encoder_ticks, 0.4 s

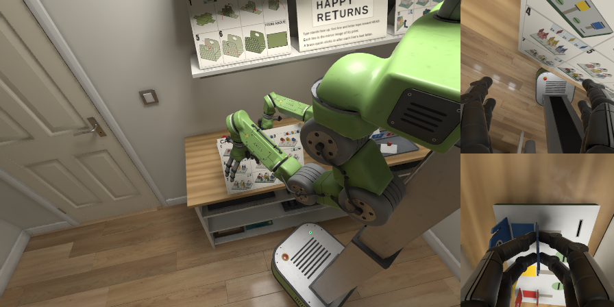R joints -7 21 23 44 157 94 1, 617 -111 67, 14 10 -99, -92 39 -9, 0, tips 18 -6 146, 18 7 146, -18 6 146, -18 -6 146. L joints 4 -45 88 66 55 -141 141, 404 219 219, 0 0 -100, 0 -100 0, 126, tips 18 74 147, 18 -74 147, -18 -74 147, -18 74 147. Torso joints 834. Base. Camera -64 561 932, 59 -36 -73, -61 -79 -10
1969,2284,2308,2545,3830,3119,2057,0,18,-6,146,18,7,146,-18,6,146,-18,-6,146,2091,1541,3046,2804,2673,440,3654,126,18,74,147,18,-74,147,-18,-74,147,-18,74,147,834,0,0,2048

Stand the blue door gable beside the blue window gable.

1958,2403,2241,2431,3792,3124,2070,0,18,7,140,18,-11,137,-18,-14,136,-18,14,135,2091,1542,3046,2803,2673,440,3654,126,18,74,147,18,-74,147,-18,-74,147,-18,74,147,834,0,0,2048
